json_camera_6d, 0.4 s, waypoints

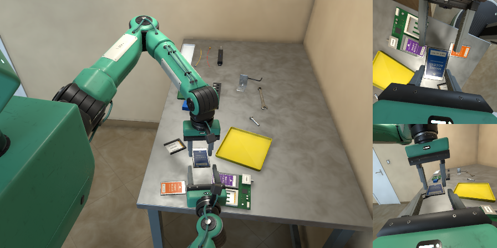R 50 143 911, -7 -65 76, 100 -4 6, 66. L 46 93 959, 0 77 64, -100 3 -4, 53. Camera 828, -1 -75 -66
{"right": {"position": [0.050, 0.143, 0.911], "rotation": [0.007, -0.760, -0.650, 0.997, -0.041, 0.059], "gripper": 0.066}, "left": {"position": [0.046, 0.093, 0.959], "rotation": [0.054, 0.643, -0.764, -0.999, 0.031, -0.045], "gripper": 0.053}}

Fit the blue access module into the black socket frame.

{"right": {"position": [0.049, 0.134, 0.923], "rotation": [0.011, -0.762, -0.648, 0.998, -0.035, 0.059], "gripper": 0.066}, "left": {"position": [0.046, 0.093, 0.959], "rotation": [0.054, 0.642, -0.765, -0.999, 0.031, -0.044], "gripper": 0.043}}
